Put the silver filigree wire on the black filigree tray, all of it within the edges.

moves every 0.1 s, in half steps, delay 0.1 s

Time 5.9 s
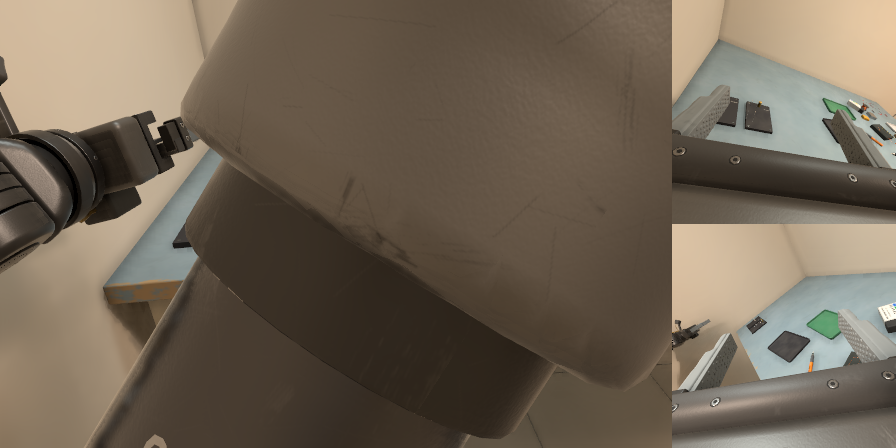C526 R660507419411507545545528585110e721537335 L452528368521507598596479481110e464554254

hold
B495500494
B483500480
L502498499 B471501464
R508496488 B467501459
B473501468
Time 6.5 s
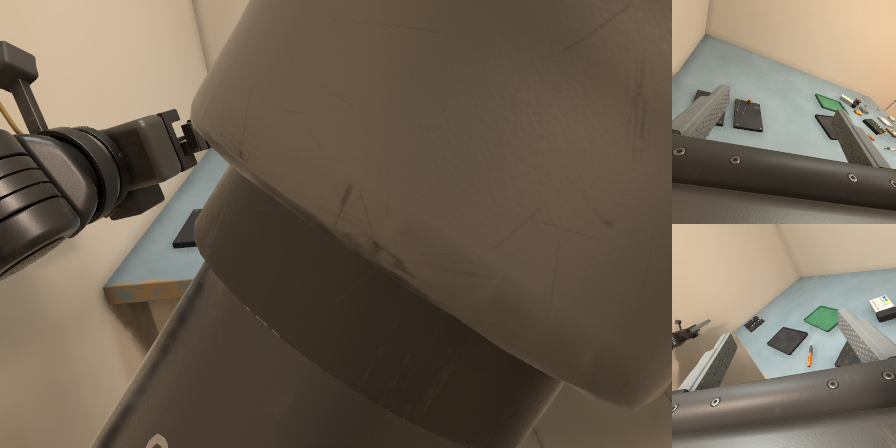C526 R674507402415507553552528581110e727537314 L461528370529507595594479473110e464554255

R498500501
R490502513 L494508508
hold
hold
hold
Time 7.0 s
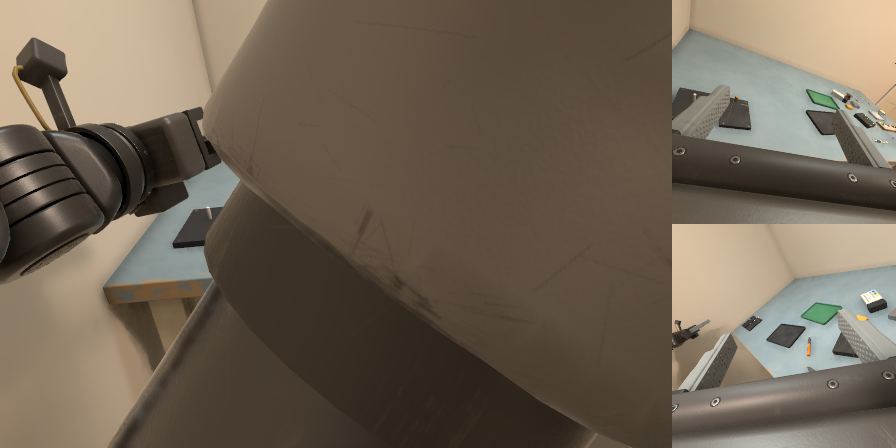C526 R676507398417507555554528579110e728537308 L464529370531507595593479471110e464554255

hold
hold
hold
hold
hold
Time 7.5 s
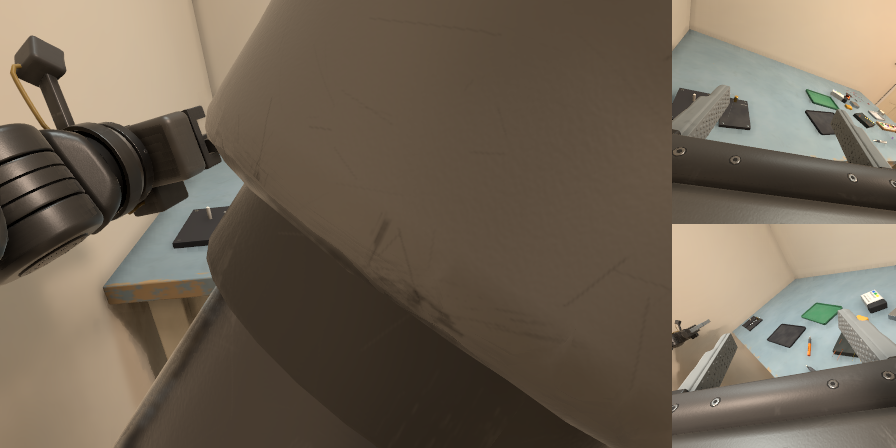C526 R677507398416507555554528579110e728537308 L464528370531507595593479471110e464554254

L494498521
L483502548500500500490
L473504574497500503500
L470506585491498505480
L474506581481494511500
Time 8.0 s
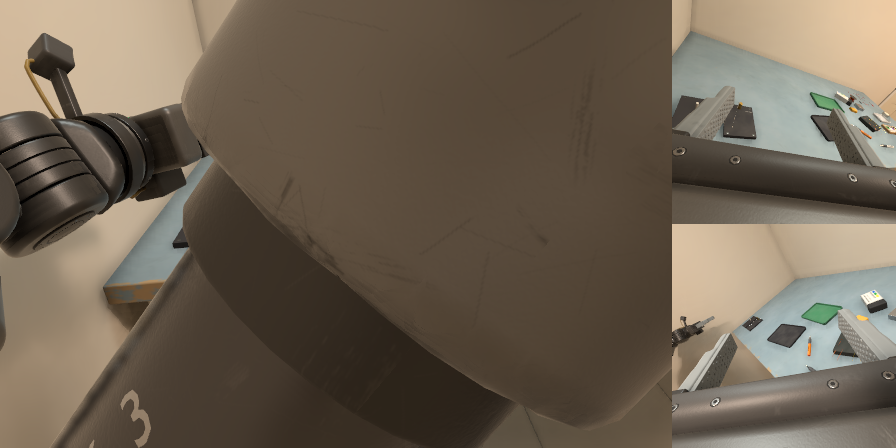C526 R677507398417507555554528579110e728537308 L459529383531510595594480471090e457551266

L478510570472492516490
L480512564467492520500
L480514561465492521490e442430574
L482516559465492521500
L485516560464492522490
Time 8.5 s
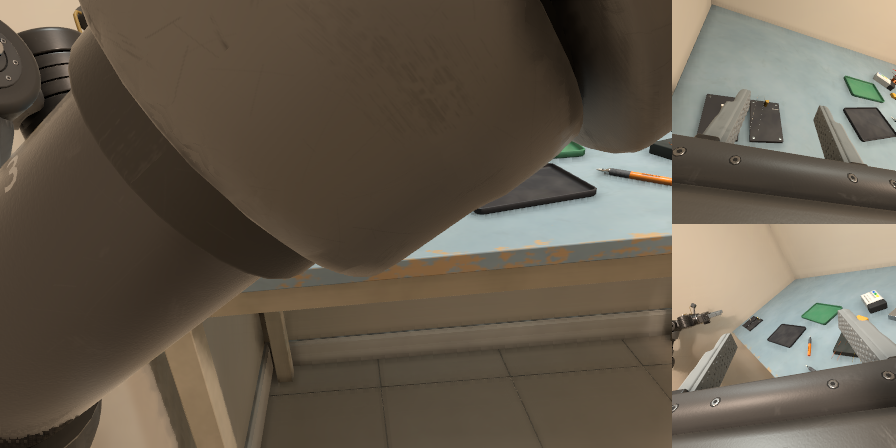C526 R677507397417507555554528579110e728537307 L455532400521539590598489481070e443535285

L487516560464492522500
L490516560464494519500
L496520558464494519500e492430609
L501522554464496519500e499426605
L508526550464496519500e510430606
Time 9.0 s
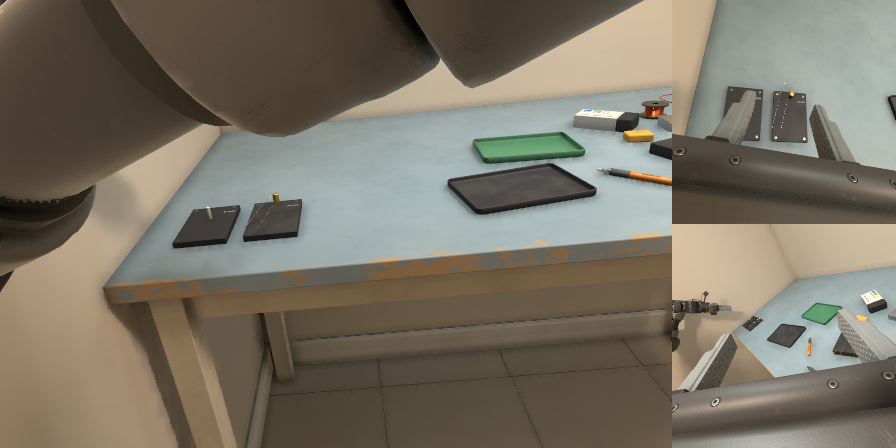C526 R677507398417507555554528579110e728537308 L453537415507567573599503488060e438518311

L520532546463496518500e524440607
L528540534463496518500e532442601
L535544523463496518500e534438591
L532552510464498517500e533438577
L527554501464498517500e535438570
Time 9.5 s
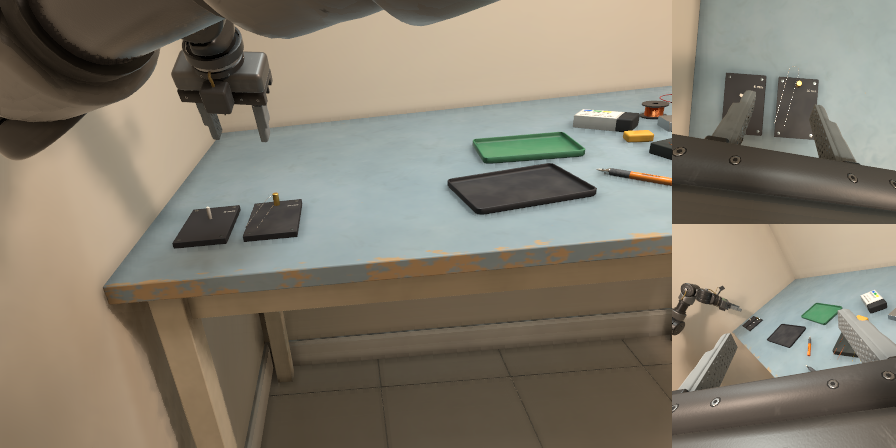C526 R677507398417507555554528579110e728537308 L460548424493587548598514488060e446502335

L515550496470498514500e532454554
L505538496478498511500e526472538
L500522497e515484521
Le505498506
hold
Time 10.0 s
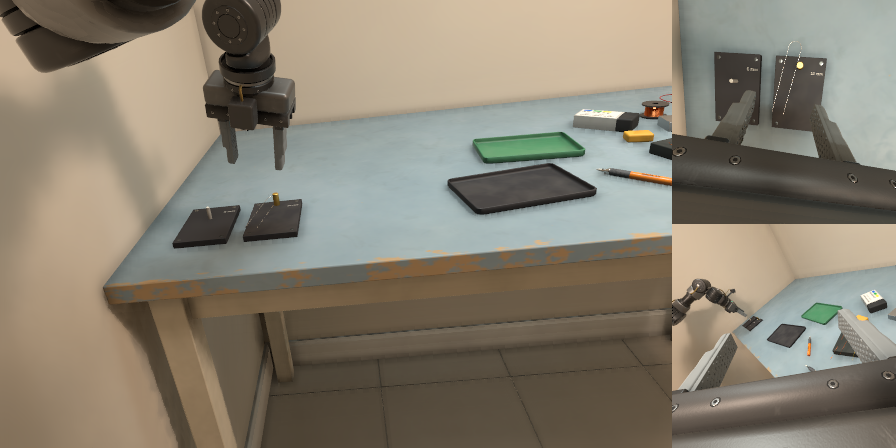C526 R677507398416507555554528579110e728537308 L461556423486593534597520486060e451495344

hold
L493514495490500498474
L487530487481500493500e514490517
L483546483473502489500e524484529
L482556481469502487500e539484543
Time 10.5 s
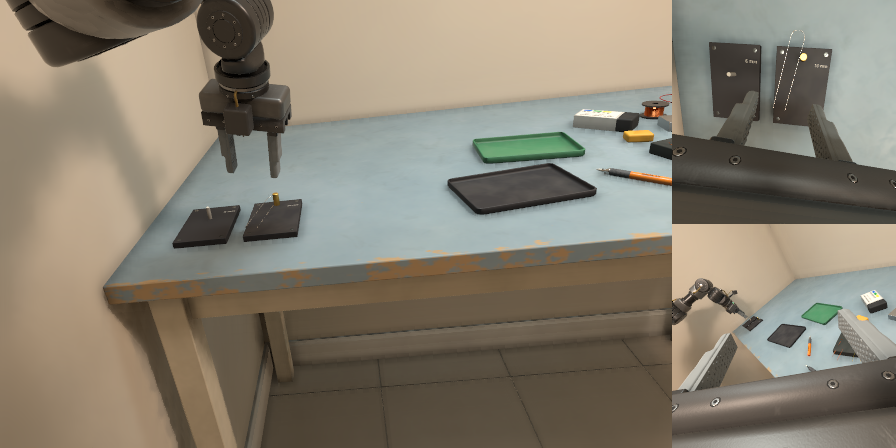C526 R677507397417507555554528579110e728537307 L459561421490597523598514484040e454494347

L485558482466502487500e560488559
L490554485469502487500e578492568
L495548491477502491500e581502560
L496544495489500496500e554512536
L497534497e524516516
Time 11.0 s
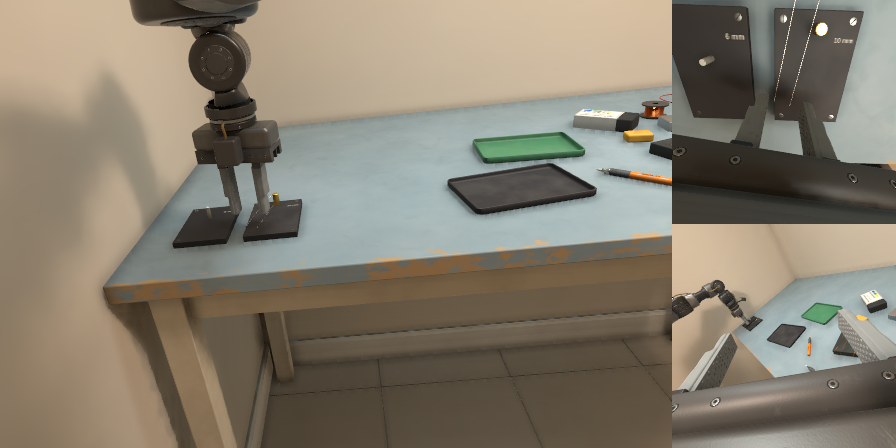C526 R677507398417507555554528579110e728538308 L457575418500600500598500481034e471493361

L497524497e505508503
L497514500e503506503
L498510501e500502503
L501506502
hold
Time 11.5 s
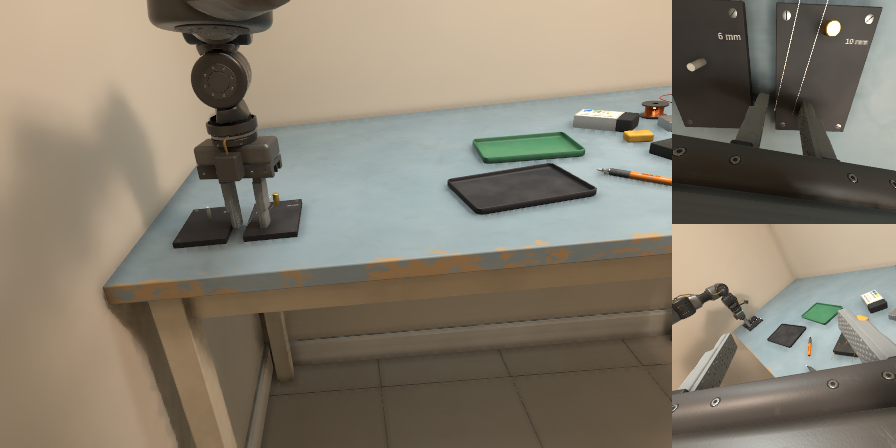C526 R677507397416507555554528579110e728537308 L457579418499600500598501481033e472494361

hold
hold
L500504500500500500497
hold
hold
L500502500498500501497
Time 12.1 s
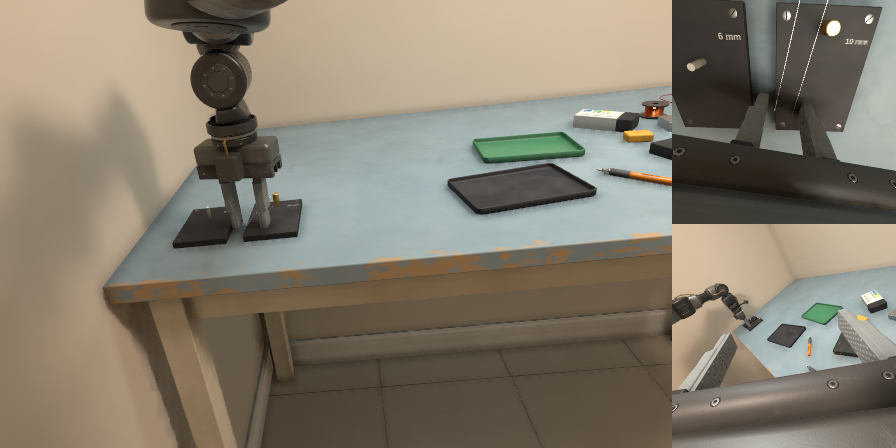C526 R677507397416507555554528579110e728537308 L457579417500600500598500481030e472494361

hold
L498502501500500500497
hold
L498502501501500502497
hold
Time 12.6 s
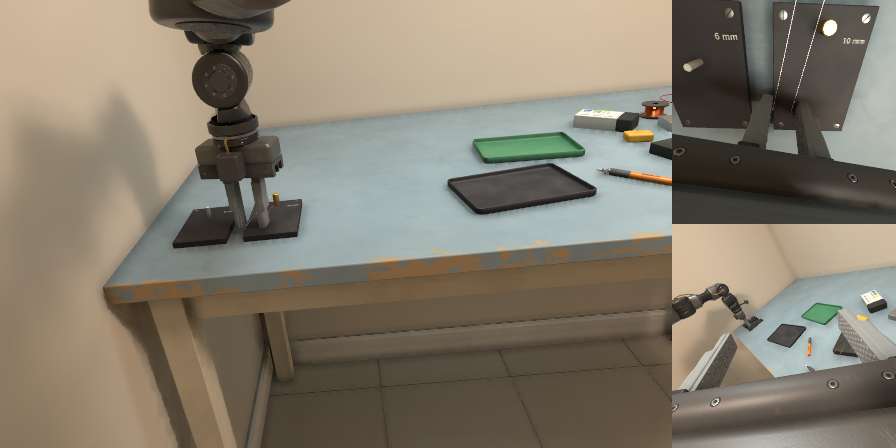C526 R677507397417507555554528579110e728537308 L457579418500600500598500481022e472494362

L497502500500498500497
hold
L498502501500500500497
hold
L498502501500500500497
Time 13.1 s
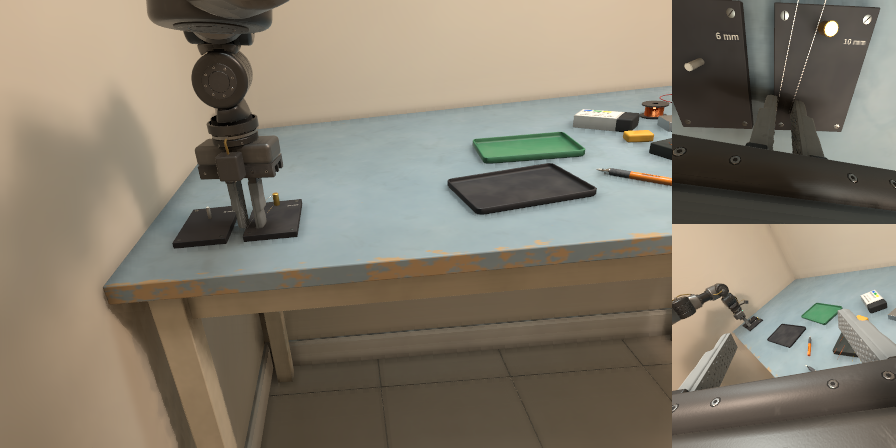C526 R677507397416507555554528579110e728537308 L457579418500600500598500481017e472494362

hold
L500502500498500501497
hold
L500502500501500502497
hold
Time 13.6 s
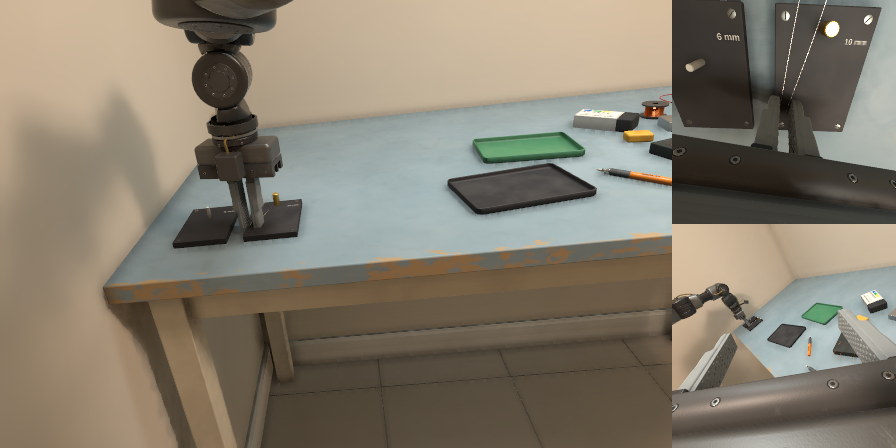C526 R677507397416507555554528579110e728537308 L457579418500600499598500481007e472494362

L497502500500500500497
hold
L500502500500500500507
hold
hold
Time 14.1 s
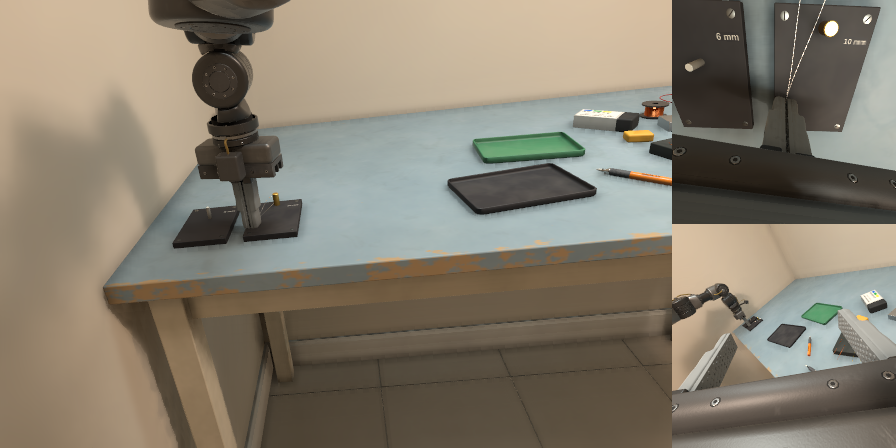C526 R677507398416507555554528579110e728537308 L457579418499600500598501481001e472494361

L500502500
L500502500500500500497
hold
hold
L500502500500500500507
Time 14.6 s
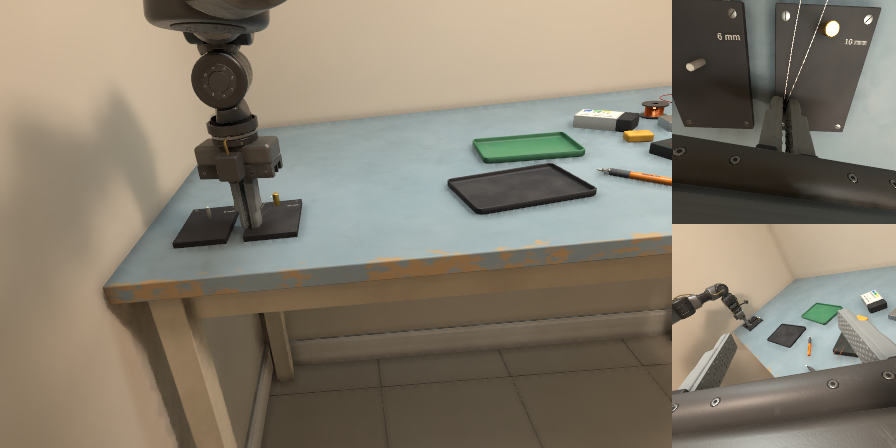C526 R677507397416507555554528579110e728537308 L457579418500600500598500481001e471494361

hold
L500490500
L500472500500500500497e487472497
L497454503507500505500e458458478
L495446504519500510500e424452449
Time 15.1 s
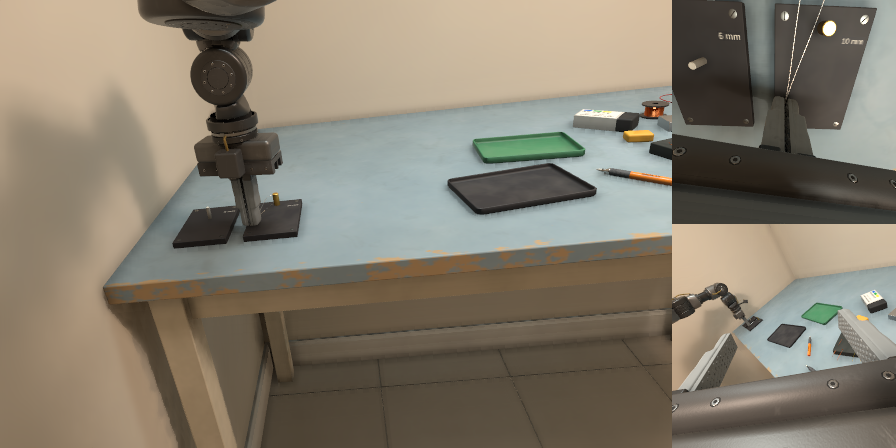C526 R677507398416507555554528579110e728537308 L457575418499600500598501481002e468490359

L497444505529500513500e412456432
L496438508533500514500
L498442507533500514500
L499448508529500513500
L499466506519500507500
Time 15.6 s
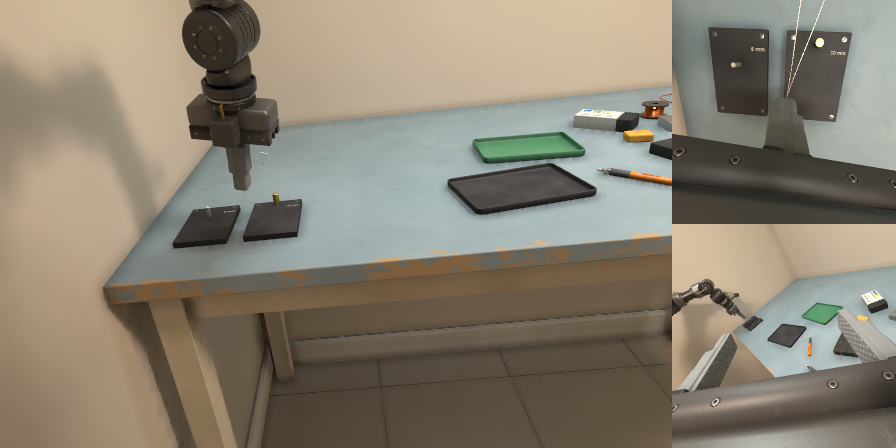C526 R677507397416507555554528579110e728537307 L456560420487596526597517484000e450481344

L500482503
L498496501503500500500
hold
hold
hold
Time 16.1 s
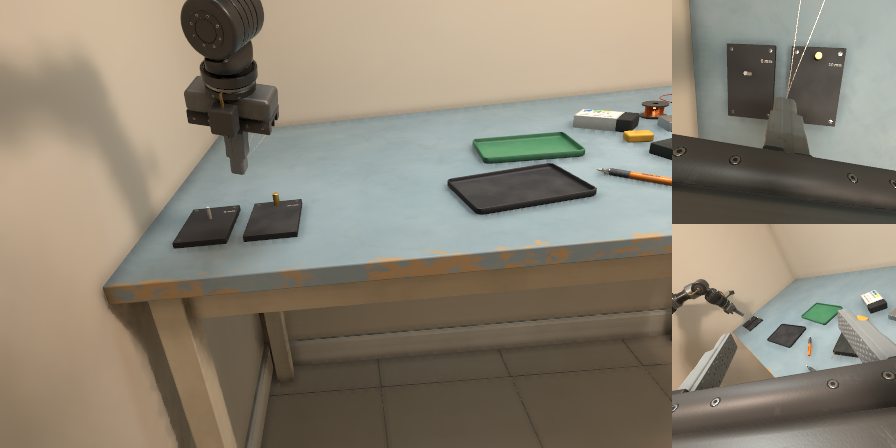C526 R677507398416507555554528579110e728537307 L456557420485594532597521485000e449481342

L520494502498508501500
L541490505498518504500
L566484510499528506500
L583482512499534506500
L595480514499538506500
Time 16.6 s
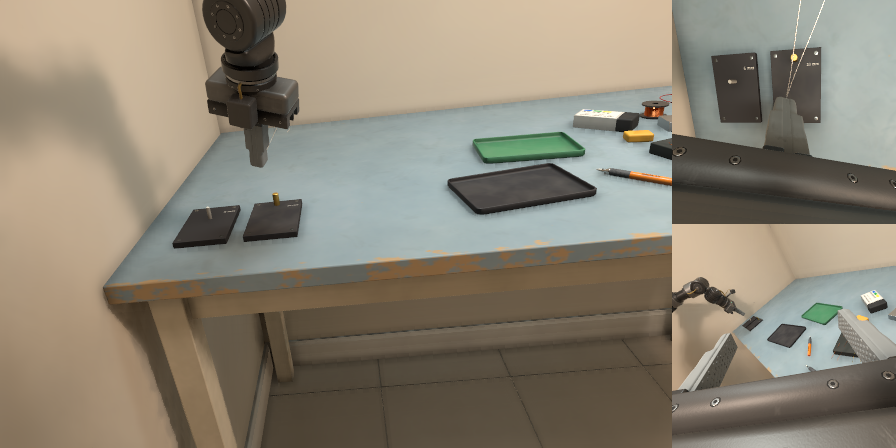C526 R677507398417507555554528579110e728537307 L468554422487593534592524468000e451479345

L597484513498538507500
L598486512498538507500
L600488513498538507500
L598490515499538506500
L598494515499540506500
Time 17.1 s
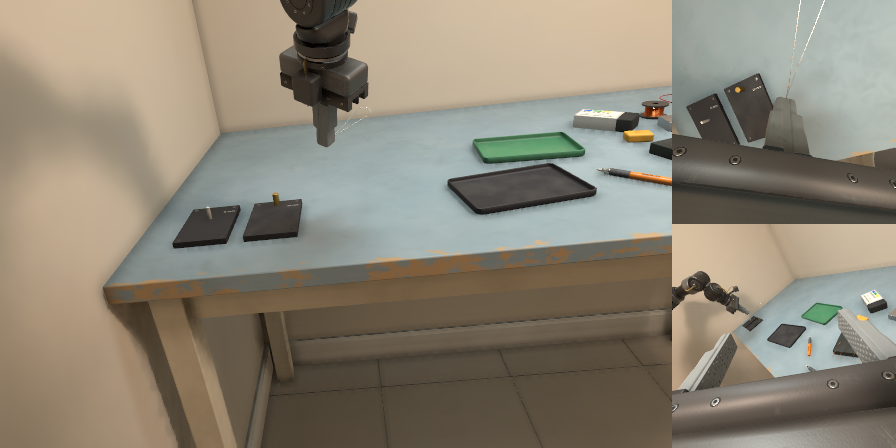C526 R677507398417507555554528579110e728537307 L493551425493593536574529439000e461476354

L598496512499540506500e550486539
L600498513498540507500
L598502512498538507500
L598504512499538506500
L598510512499538506500
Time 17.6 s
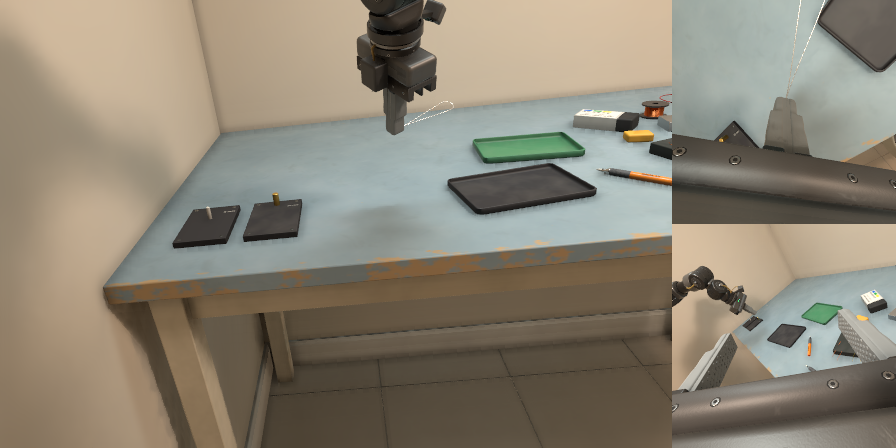C526 R677507398417507555554528579110e728537308 L519551428500593536547532417000e475474363

L596514512498538507500
L593524511498538507500
L589532509495534507500
L578546506481520505500
L561558501468508506500
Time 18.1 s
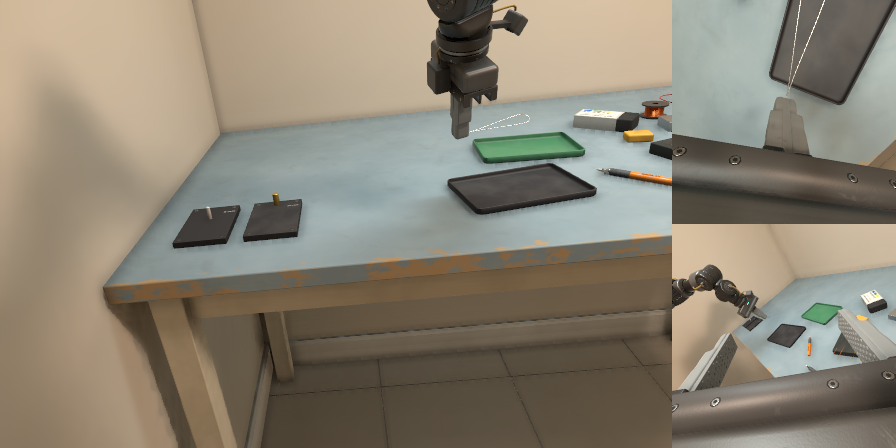C526 R677507397417507555554528579110e728537308 L540557430505595532520530407000e489476370

L541572497461500506500
L528576493464500507500e622534521
L514574491471500506500e608536511
L503562495481500503500
L499548498490500501500
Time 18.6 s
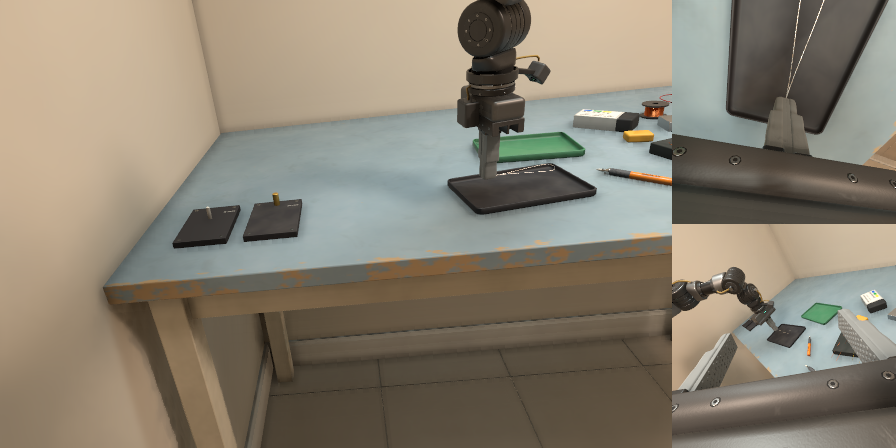C526 R677507398417507555554528579110e728537308 L548576429500600501518501402000e522487376

L497530500
L498514501
hold
hold
hold
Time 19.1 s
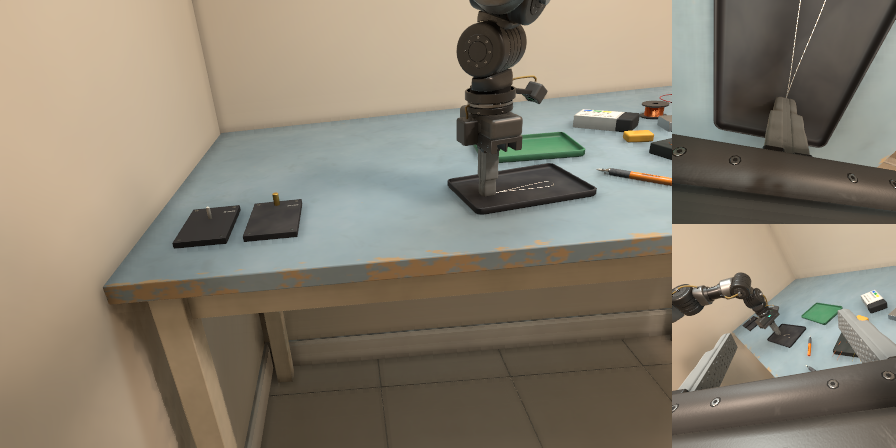C526 R677507397416507555554528579110e728537308 L548580429500600500517500402000e525490376

L500502500500500500513
hold
hold
hold
hold
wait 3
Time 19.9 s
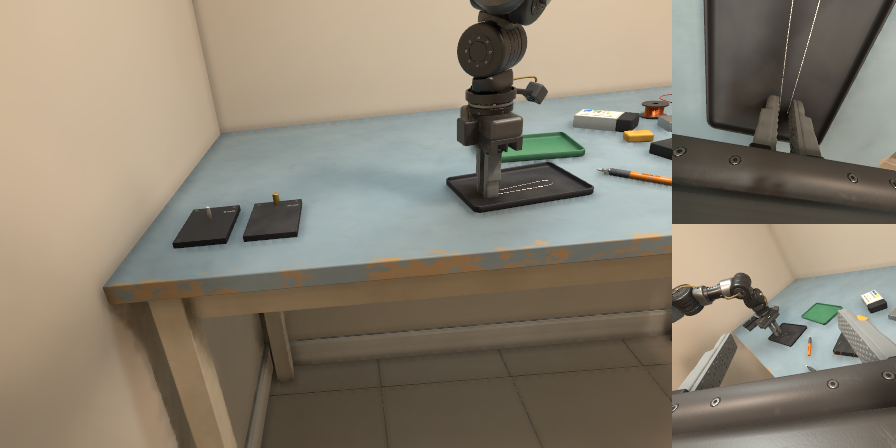C526 R677507397416507555554528579110e728537308 L548580429500600500517500402013e525490376

L499500498500500500523
hold
hold
L500502500
L500498500
L502484499
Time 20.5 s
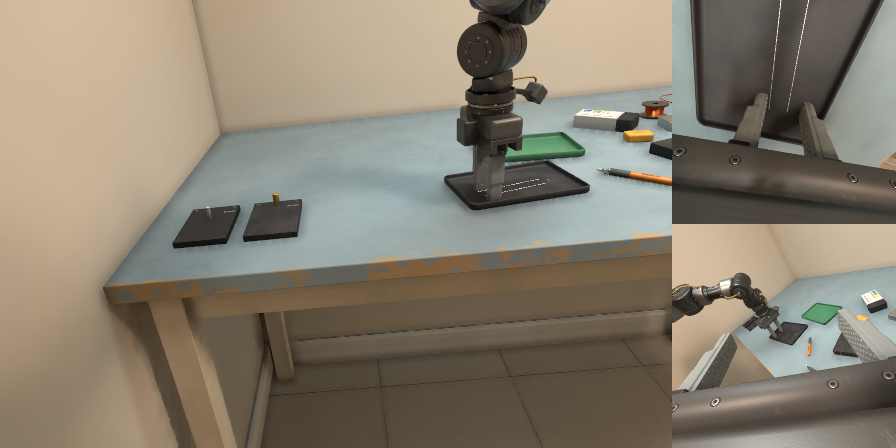C526 R677507397416507555554528579110e728537308 L548580429500600500517500402036e524490376

L503464497
L510442494509498498500
L518426490517498496513
L525416487526500494500
L531416484530500493524
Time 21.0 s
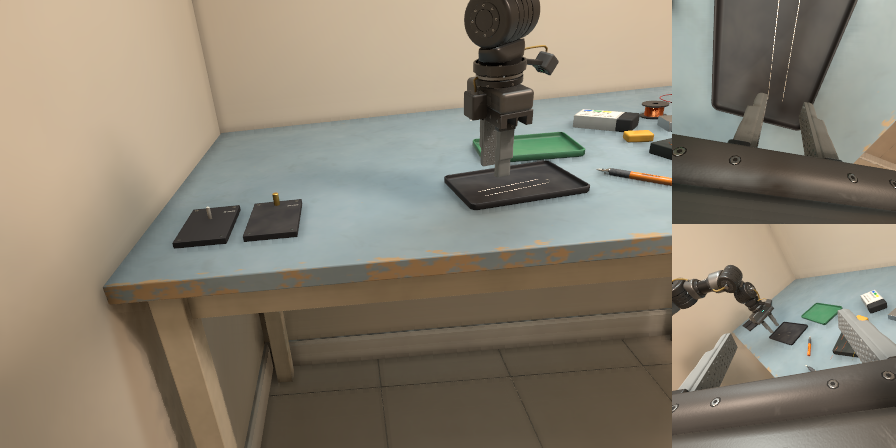C526 R677507398416507555554528579110e728537308 L552565427502599511518510402041e512479376

L537422482530500493500
L539428481528500493500
L533444483523500494500
L524460488517498496500
L512478493509500498500
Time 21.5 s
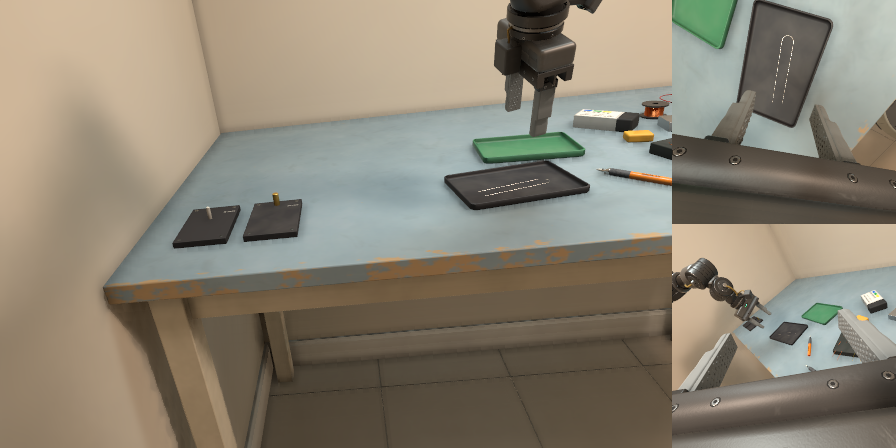C526 R677507397416507555554528579110e728537308 L560549423507594534520532407060e502470373

hold
hold
hold
hold
hold
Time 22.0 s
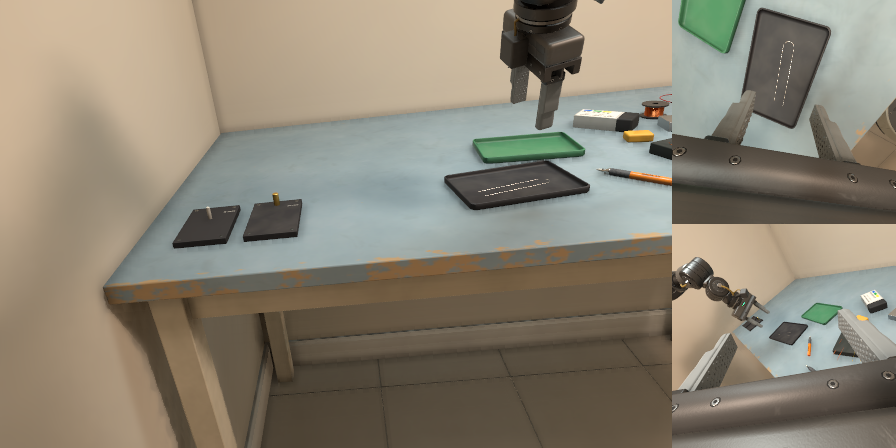C526 R677507398416507555554528579110e728537308 L561548423508594535520533407060e502469373

hold
hold
hold
L500500500
hold
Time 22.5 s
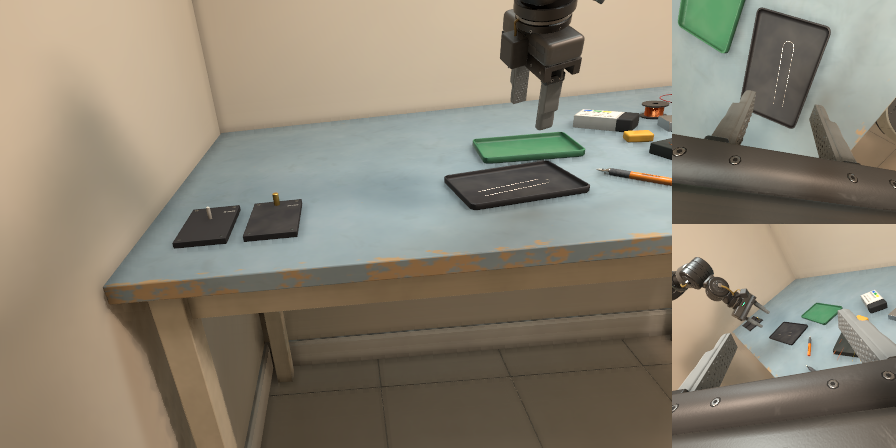C526 R677507398416507555554528579110e728537308 L561548423508594534520532407060e502470373

hold
hold
hold
hold
hold
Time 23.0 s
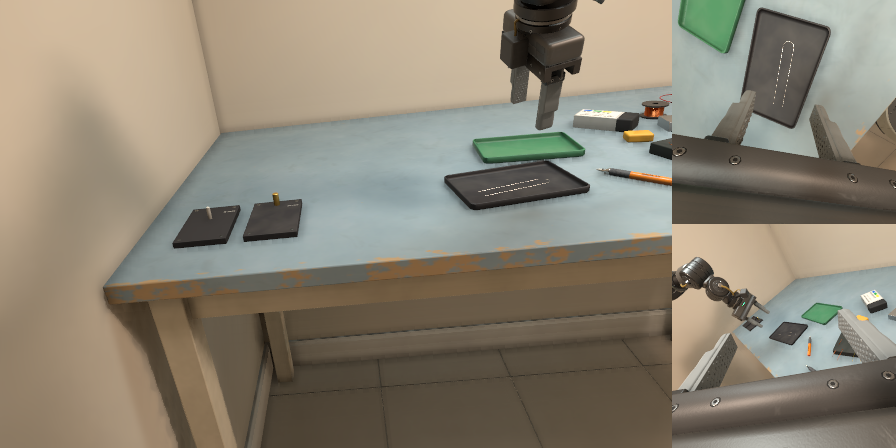C526 R677507397416507555554528579110e728537308 L561548423508594534519532407060e502470373

done
